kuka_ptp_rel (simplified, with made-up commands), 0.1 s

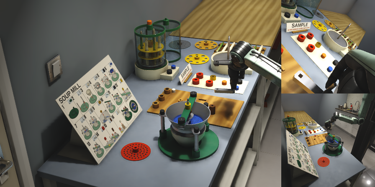R joints 14 -4 111 -31 -83 52, 479 -201 108, 1 -3 -100, 35 -94 3, 0, tips 22 43 129, 25 64 131, 9 52 77, -13 50 68. Torso joints 826. Base. Camera -66 1457 1059, 46 -74 -49, -87 -50 -6

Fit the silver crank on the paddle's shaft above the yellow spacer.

PTP_REL {A1 -0.49, A2 -0.51, A3 2.51, A4 1.80, A5 -0.08, A6 -3.71}
GRIP(0.1)
